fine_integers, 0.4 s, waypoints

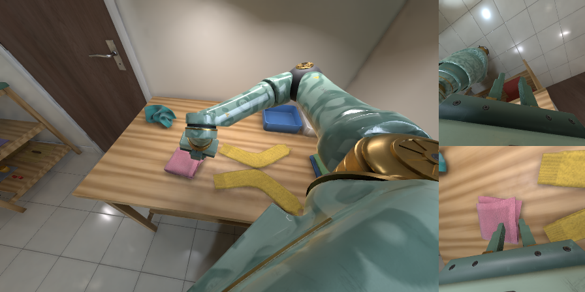R 464 -203 80, 34 -6 -94, -72 -65 -22, 30. L 445 344 190, 1 -1 -100, 100 0 1, 30. Base. Head -40 49. Camera 160 -50 510, 50 -43 -75, -64 -76 0
46397,-20315,8038,-27268,12606,-5177,3014,44503,34386,18988,22091,22123,-2,3010,0,0,0,-7006,8507

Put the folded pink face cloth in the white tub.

46234,-20347,8882,-28385,13081,-5523,3014,44500,34389,18997,22088,22118,-7,3010,-10,-21,5,-6983,8507
